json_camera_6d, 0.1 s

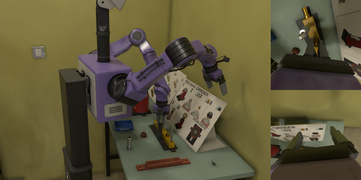R 412 -6 1362, 38 77 51, 45 33 -83, 94. L 150 200 1600, -1 93 37, 97 11 -23, 18. Base. Camera 814, 1 -93 -36
{"right": {"position": [0.412, -0.006, 1.362], "rotation": [0.810, -0.544, 0.220, 0.447, 0.329, -0.832], "gripper": 0.094}, "left": {"position": [0.150, 0.200, 1.600], "rotation": [0.254, -0.352, 0.901, 0.967, 0.105, -0.232], "gripper": 0.018}, "base": [0.000, 0.000, 0.000]}

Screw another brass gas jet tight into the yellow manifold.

{"right": {"position": [0.412, -0.006, 1.362], "rotation": [0.810, -0.544, 0.220, 0.447, 0.328, -0.832], "gripper": 0.094}, "left": {"position": [0.150, 0.200, 1.600], "rotation": [0.728, -0.244, 0.641, 0.686, 0.273, -0.675], "gripper": 0.000}, "base": [0.000, 0.000, 0.000]}
